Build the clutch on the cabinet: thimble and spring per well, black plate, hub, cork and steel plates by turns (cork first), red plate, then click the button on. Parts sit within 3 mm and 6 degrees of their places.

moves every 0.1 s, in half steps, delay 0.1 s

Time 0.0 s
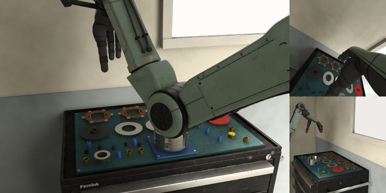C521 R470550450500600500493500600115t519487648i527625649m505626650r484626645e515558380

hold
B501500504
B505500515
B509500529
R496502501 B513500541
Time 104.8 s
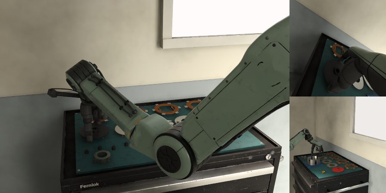C521 R455611461500600501512499599063t519500650i520611652m508553577r487550568e518578374

R568468481500506500500
R589468476500508500500
R598468473498508499500
R600466471498508499500
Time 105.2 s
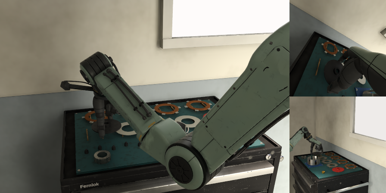C521 R469605457499600502515498599064t519500650i520611652m508554576r486551567e525583370

R600466471498508499500
R600468471499508497500
R600468471499508497500
R600468474497508498500
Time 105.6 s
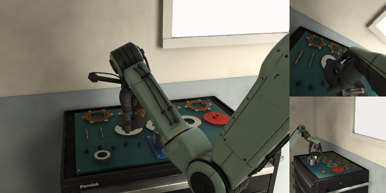C521 R491598450499600502521498598064t519500650i520611652m508554576r486551567e536588365

R597468474497508498500
R589472476498508499500
R572486479498506499500
R552498484499504497500
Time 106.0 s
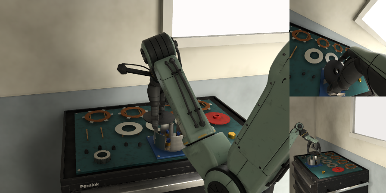C521 R512591445499600501527499596064t519500650i520611652m508554576r486551567e544592361

R527510492
R511516498
R502512501t502509501i500492501r500501500
R500506500
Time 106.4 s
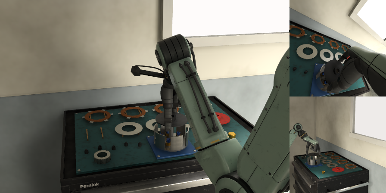C521 R519593442500600501528499596064t519500650i520611652m508554576r486551567e548593357

hold
hold
Rt499509501
hold
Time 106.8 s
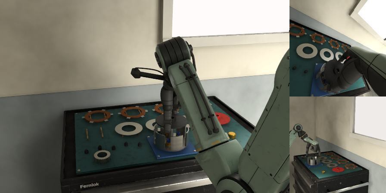C521 R519594442500600501528499596063t521500650i520611651m508554576r486552567e548593357

hold
R500508500
R500518500
R500528500
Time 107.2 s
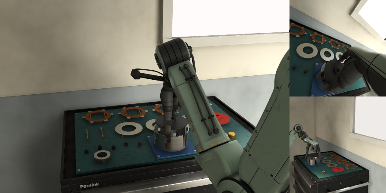C521 R519595443501600501528499596063t520500650i520611651m508554576r486552567e548593356

R500534500
R500536500
R501534498
R500524500
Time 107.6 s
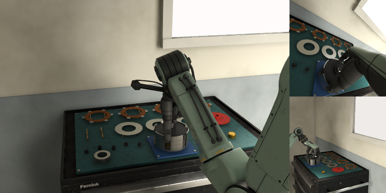C521 R519603443501600500528499596064t520500650i519611651m508554576r486552567e551594352

R500516500t500507501i501494501
Rt500502500i501498500
Rt499500500i501500500
R499502502498500499500t499499500
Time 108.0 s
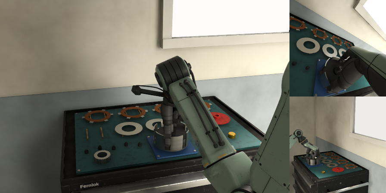C521 R519605443500600501529499596064t520500650i519612651m508554576r486552567e552595350

Ri500501500
Rt500499500
Rt500498500i500502500
hold
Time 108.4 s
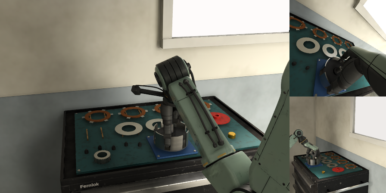C521 R519605443501600501529499596067t520498650i519613651m508554576r486552567e552595350

Ri501502500
hold
R498502499
Rt501501500
hold
Ri501499500
Rt501501500i501498500
R499498502i502497501
R499480502t502502500i502496501
R496458499502498501500t502502501i502494502
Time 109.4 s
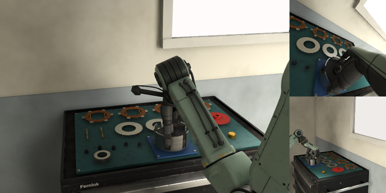C521 R519605442501600500529499596068t520497650i519615651m508554576r486552567e552595350

R481434492t500501501i501494501
R461422486503496499500t499497500i500501500m500499514r501497513
R435448475503494499500t499495499i499502498
R412486466500492500500t499494499i499500498
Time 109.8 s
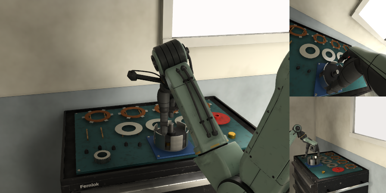C521 R515592441500600502527498596065t521497650i521609652m508553578r486551569e547593356

R402514462497492501500i499495498r500500503
R402530462497492501500i500493499
R404536463497492501500t500498500i500491500
R406536465497492501500i500490500
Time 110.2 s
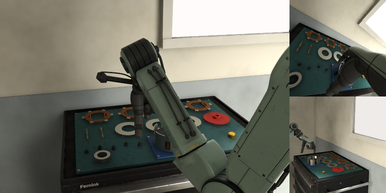C521 R495594433500600502522498598068t520492649i520606650m508553590r487549580e540592355

R410532465497492501500t500506501i500494500
R418530468499494502500t500523503i501482499m500500497r500500497
R440522478498496503500t500502500i500499500m499500500r500499500
R466512486t500499499i499500500m500500501r500500501
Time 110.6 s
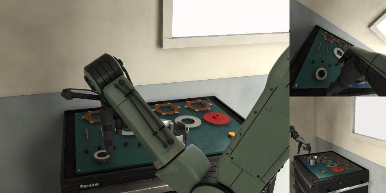C521 R475601425501600501517499599056t520499650i520595650m508553589r487549579e533591354

R485506494499498502500t500496498
R496502499t500506499i500501500
Rt500509499
R500500500t500510500
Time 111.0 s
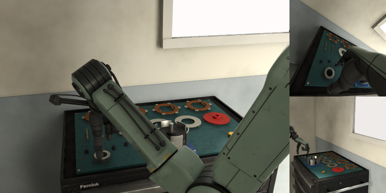C521 R470603424500600500515500599053t520501649i519594650m508553590r487549580e531590353

Rt500510500
Rt500510500
Rt500512499i501487498m500500498r500500498
Rt500499500i499500500m500500499r500500499
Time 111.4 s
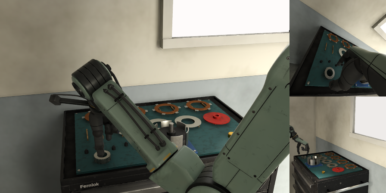C521 R470603423500600500515500599041t520513649i520594650m508553590r487549580e531590353

Rt499500500i500503500m499500500
Rt499500500i499507501m500500501r500500501
R500502500t500502500
R493512503
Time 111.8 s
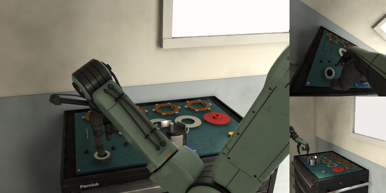C521 R470603424500600500515500599038t519517649i520594650m508553589r487549579e531590353

R487526505
R485536504
R491540503
R497532501
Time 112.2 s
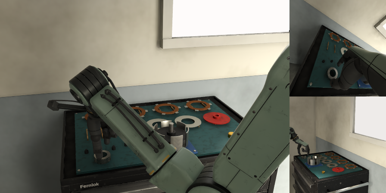C521 R467608424500600500515500599037t519518649i519594650m508553589r487549580e532590353

R501518498
R500508500
R500502500
hold
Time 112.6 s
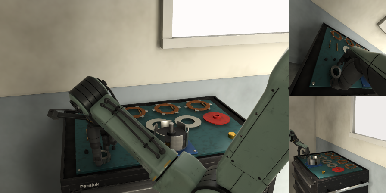C521 R467613424500600500515500599037t519518649i519594650m508553589r487549580e533591352

Rt500502500i500498500
Rt500505500i500495500
Ri500495500
Rt500505500i500494500
Rt500499500i500494500
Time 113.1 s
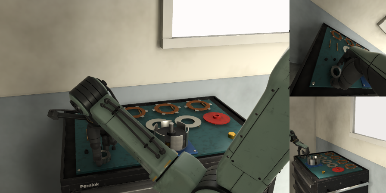C521 R467613424500600500515500599032t519521649i519591650m508553589r487549580e533591352

Ri500494500
Ri500497500
Rt500505499i500496499m500500499r500500499
Rt500510499i501493499m500500496r500500496
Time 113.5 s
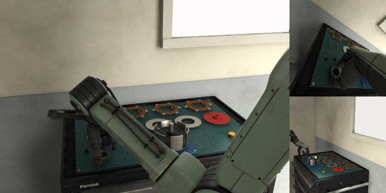C521 R467613424500600500515500599030t519520649i519586650m508552589r487549580e533591352

Ri501493498
Rt501509499i501492498m500500496r500500496
Rm500500496r500500497
Ri501492499m500500496r500500497
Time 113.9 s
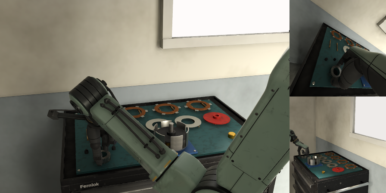C521 R467613424500600500515500599027t519523649i520585650m508553585r487549575e533591352

Rm500500496r500500497
Rt500508499m500500496r500501497
R500498500
R500488500m500500497r500501497
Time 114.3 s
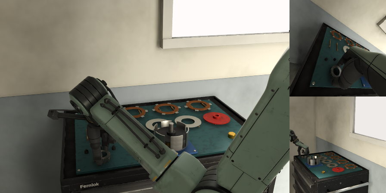C521 R467613424500600500515500599027t520523649i520585650m508553580r487549571e533591352

R502476501
R509460504m500501497r500501497
R523450509
R552456519
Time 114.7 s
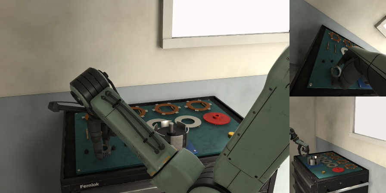C521 R468607425500600500515500599027t520523649i520585650m508553576r487550568e532590353

R580466528
R596470534
R602468535
R600468534
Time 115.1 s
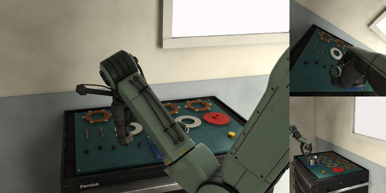C521 R486599431500600500515500599027t519523649i520585650m508554576r487551568e537592355

R597468535
R597470535
R591472533
R576476527
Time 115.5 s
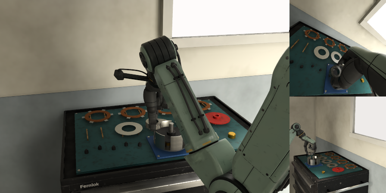C521 R508592439499600500515500599027t519523649i520585650m508554576r487551568e545593357

R559482521
R535496512
R514508505
R504510501
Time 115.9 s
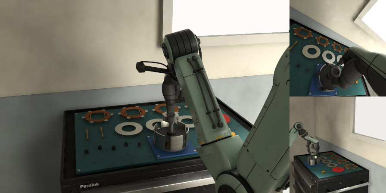C521 R519590443500600500515500599027t519523649i520585650m508554576r487551568e548593359

R502504501
hold
hold
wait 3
R500508500
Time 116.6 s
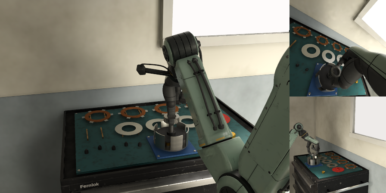C521 R519591443500600500515500599027t519523649i520585650m508554576r487551568e549593358

R501518498
R501528498
R500532500
R500534500
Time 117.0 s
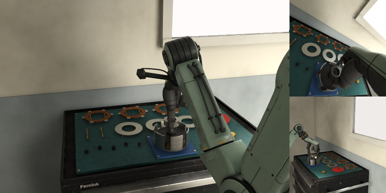C521 R519595443500600500515500599027t519523649i520585650m508554576r487551568e550594356

R500532500
R501522498
R500512500t501506499i501494499r500501500
R500506500t500502500i500498500
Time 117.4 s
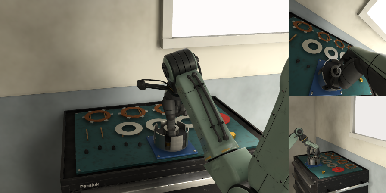C521 R519601443500600500515500599027t519523649i520585650m508554576r487551568e552595352

Rt500499500i500501500r500499500
Rr500499500
Rt500499500i500501500
Rt500499500i500501500
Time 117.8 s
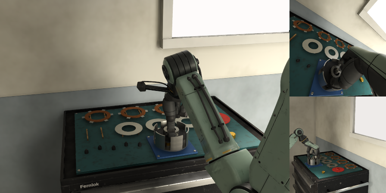C521 R519602443500600500515500599030t519521649i519587650m508554576r487550568e553595351

Rt500497500i500503500
Rt500495500i500506500m500499504r500499503
Rt500497500m500499507r500499506
Rt500499500m500500507r500498509
Rt500501500m500500507r500499507
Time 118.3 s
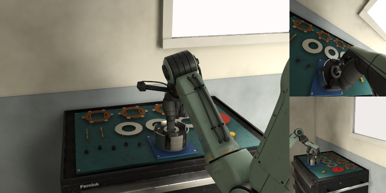C521 R519602443500600500515500599036t519517649i519592650m508553581r487549572e552595351

Rm500500507r500499506
Rt500501500r500500503
Rm500500503
hold
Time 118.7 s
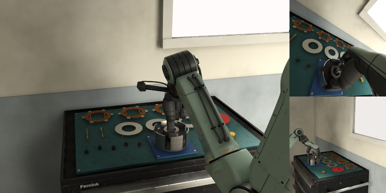C521 R519602443500600500515500599035t519519649i519593650m508553589r487548579e552595351

R500498500m500500501
R500488500r500500501
R499474502
R494456513
R486448527t500499500i500502500
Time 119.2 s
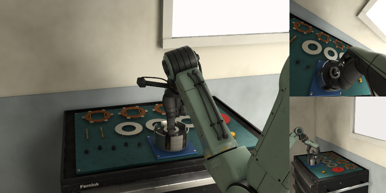C521 R519598443500600500515500599035t519519649i519593650m508553589r487548580e552594353

R476466546t500496500i500505500
R467490562500498500500t500492500i500508500
R463508572t500489500i500510500
R464518575t500488500i500511500
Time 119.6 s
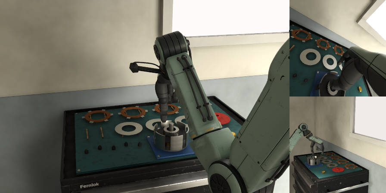C521 R513592455500600500514500599043t519513649i519599650m508553589r487548580e545591365

R464522575t500489500i500511500
R463524572502498501500t500489500i500511500
R463524572t500489500i500511500
R462524573t500489500i500511499
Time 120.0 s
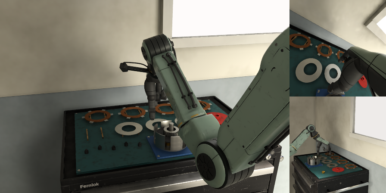C521 R505597471500600499513501599065t519499649i519614650m508553589r487548580e540586375

R462524573t500491499i500508498
R462524573503498499500
R462522573
R463522572503498502500
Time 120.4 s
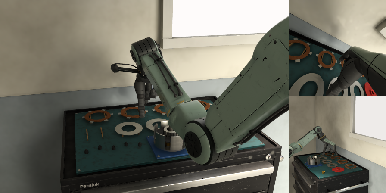C521 R497603487501600499513501599079t519488648i519620650m508553589r487548580e535579385

R469522563
R474518552
R482512536
R488508521
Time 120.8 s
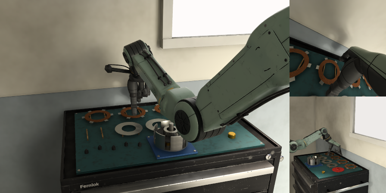C521 R490607500500600499512501599079t519488648i519620650m508553589r487548580e530570395

R496504509
R498502503
hold
hold
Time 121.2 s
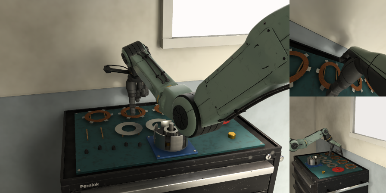C521 R489607502500600500512500599079t519488648i519620650m508553589r487548580e529568397

hold
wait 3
R502510501
R501520503
R499526502
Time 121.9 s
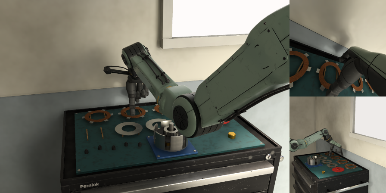C521 R489609503500600500512500599079t519488648i519620650m508553589r487548580e529568397

R500526500
R500520500
R500514500
R500506500
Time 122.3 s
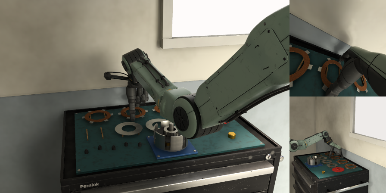C521 R489614503500600500512500599079t519488648i519620650m508553589r487548580e529569397

hold
Rt500505501i500501500
Rt500508501i500497500
hold
Rt500506500i500496500
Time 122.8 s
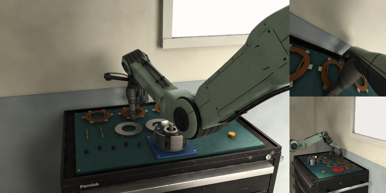C521 R489614503500600500512500599076t519492648i519620650m508553589r487548580e529569396

Rt500503501i500498501r500500499
Rt500506502i500494502m500500497r500500497
Rt500507502i500493502m500499496r500500496
Ri501492501
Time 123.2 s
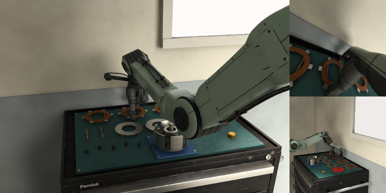C521 R489614503500600500512500599073t519494649i519619650m508553589r487548579e529569397

Rm500500496r500500496
Rm500500496
Rm500500496r500500497
Ri500494502m500500496r500501497
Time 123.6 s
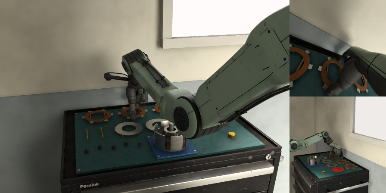C521 R489614503500600500512500599072t519494649i520617650m508552583r487548574e529569397

R500500500
R500496500m500500497r500501497
R500488500t501507501m500501497
R501476498r500501498
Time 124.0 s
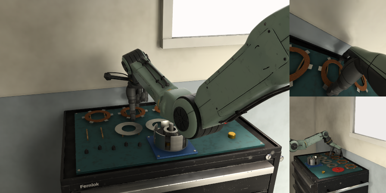C521 R489614503500600500512500599072t519494649i520618651m508552579r487549571e529569397

R506458492
R511448481
R524456458
R537470435501500503500
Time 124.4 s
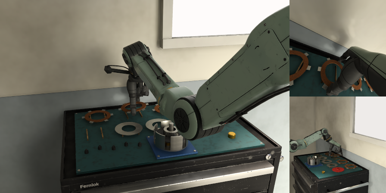C521 R490606501500600501512499599072t520495649i520618650m508553577r487550569e530570396

R544476421499500504500
R548476412
R550476408498500503500
R551476407498500503500
